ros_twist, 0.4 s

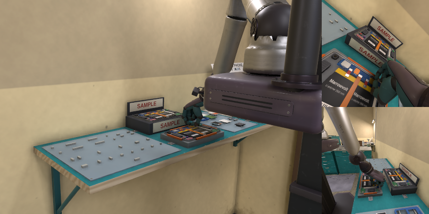R 497 -232 21, 0 0 -100, 100 -2 0, 0, tips 18 39 105, 19 56 106, 6 43 72, -10 40 64, -22 40 58. Base. Camera -255 677 355, 70 -68 -21, -69 -72 3

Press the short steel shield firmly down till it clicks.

twist: {linear: {x: -0.003, y: -0.002, z: 0.030}, angular: {x: 0.00, y: 0.00, z: 0.00}}
gripper: {position: 0.000}
thumb: {thumb_x: -0.003, thumb_y: -0.008, thumb_z: 0.005}
index: {index_x: -0.002, index_y: 0.006, index_z: 0.005}
middle: {middle_x: 0.000, middle_y: 0.000, middle_z: 0.005}
ring: {ring_x: 0.000, ring_y: 0.000, ring_z: 0.005}
little: {little_x: -0.002, little_y: 0.000, little_z: 0.005}
cmd_vel: {linear: {x: 0.000, y: 0.000}, angular: {z: 0.000}}
